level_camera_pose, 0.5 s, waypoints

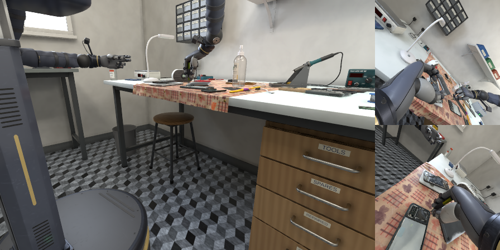R 11 40 997, -12 99 12, -70 -17 69, 2, tips 17 39 124, 24 57 126, 6 54 124, -10 43 56, -22 42 51. L -338 -49 1103, 95 0 -33, -33 0 -95, 35, tips 15 -22 124, 24 -72 125, 6 -72 125, -10 -40 66, -22 -39 59. Base. Camera 856, 0 29 96, 100 0 0
R503510499488599512430483569002t500500500i500500500m500500500r500500500l500500500 L415488526595500467467500405035t500500500i500500500m500500500r500500500l500500500 B500500500

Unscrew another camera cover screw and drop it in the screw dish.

R503513499488599511430484569008t500496500i500504500m500504500l501500501 L416488526595500467467500405035l500500499
